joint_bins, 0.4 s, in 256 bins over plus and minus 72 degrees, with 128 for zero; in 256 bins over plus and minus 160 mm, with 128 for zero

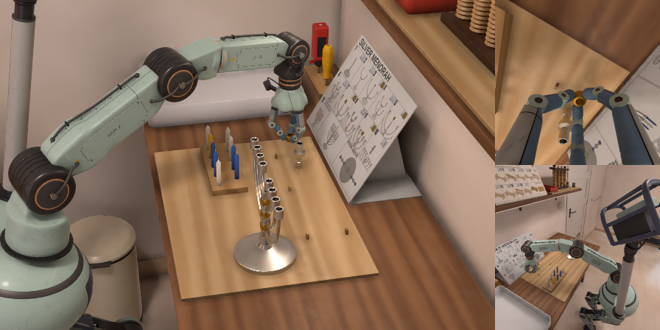R joints -20 45 45 -4 79 26, 608 214 66, 0 0 -100, 100 -10 0, 17, tips 0 -13 146, 16 9 146, -15 9 146. Torso joints 143. Base. Camera 26 -1601 1201, 21 81 -54, 97 -25 0

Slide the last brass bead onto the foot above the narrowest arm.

136 106 149 130 128 120 4 128 128 128 127 128 127 128 128 128 128 128 128 128
